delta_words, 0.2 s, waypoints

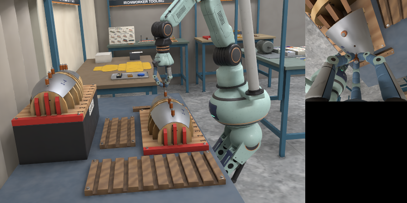R 39 341 1460, 1 100 1, -56 -1 83, 9, tips 0 -12 146, 11 6 146, -10 6 147. Base. Camera 517, -1 28 96, 100 5 0

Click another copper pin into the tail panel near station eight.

R left 3 down 8 near 13 tipaway 0 close 9t500507497i492495496m509493495 B500500500
